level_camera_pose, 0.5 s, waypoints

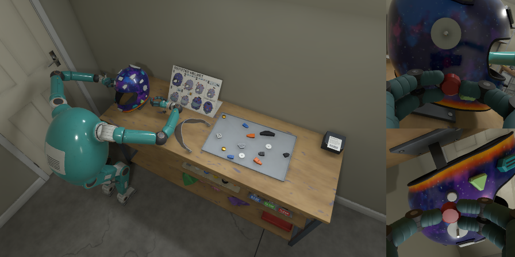R -379 1296 1320, -87 0 49, -48 -28 -83, 16, tips 0 -18 130, 12 15 131, -12 15 131. L -685 1270 1477, 87 -9 -48, -48 -24 -84, 16, tips 0 17 129, 12 -16 131, -12 -15 130. Base. Camera 2211, -4 79 62, 100 5 0
R405824580413500549452472417016t500500500i500500500m500500500 L329818619587491452452476416016t500500500i500500500m500500500 B500500500

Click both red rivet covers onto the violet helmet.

R400823581414490549454475415002t500513493i500487493m500487493 L331823621591492459459470414000t500489496i500514491m500512492
